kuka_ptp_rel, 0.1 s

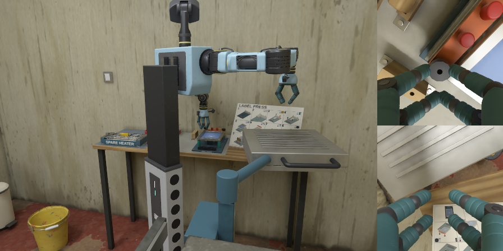R joints 88 88 -83 118 -88 94 99, 387 -386 1215, 0 0 -100, -35 94 0, 21, tips 19 -18 131, 19 18 131, -19 18 131, -19 -18 131. L joints 78 54 -120 101 -108 53 -50, 405 267 948, 0 1 -100, -26 -97 -1, 18, tips 19 17 130, 19 -18 131, -19 -5 125, -19 4 126. Torso joints 921. Base. Camera -789 -1119 1426, 59 77 -25, 79 -61 -2

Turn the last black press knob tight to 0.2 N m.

R: GRIP(20.1)
L: PTP_REL {A1 0.40, A2 -0.04, A3 -0.40, A4 -0.76, A5 1.07, A6 -0.53, A7 -12.91}
L: GRIP(3.5)
